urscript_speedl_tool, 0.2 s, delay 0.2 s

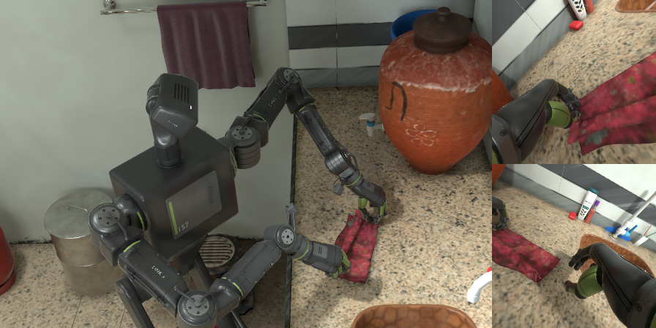R 92 1448 1308, 15 96 23, 98 -11 -18, 30, tips 15 25 124, 24 70 125, 7 70 125, -10 40 66, -21 39 59. L 236 1538 1577, -1 100 -6, -96 1 28, 0, tips 16 -40 123, 23 -56 125, 6 -55 123, -10 -41 62, -21 -40 56. Camera 2413, -6 63 77, 100 10 0

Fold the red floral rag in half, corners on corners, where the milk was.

speedl(in_tool([0.000, 0.000, 0.000, 0.00, 0.00, 0.00]), a=5) # right
rq_move(174) # right
set_thumb([0.000, 0.000, 0.000]) # right
set_index([0.000, 0.000, 0.000]) # right
set_middle([0.000, 0.000, 0.000]) # right
set_ring([0.000, 0.000, 0.000]) # right
set_little([0.000, 0.000, 0.000]) # right
speedl(in_tool([-0.077, -0.024, -0.001, 0.00, 0.00, 0.00]), a=5) # left
rq_move(242) # left
set_thumb([0.000, 0.000, 0.000]) # left
set_index([0.000, 0.000, 0.000]) # left
set_middle([0.000, 0.000, 0.000]) # left
set_ring([0.000, 0.000, 0.000]) # left
set_little([0.000, 0.000, 0.000]) # left
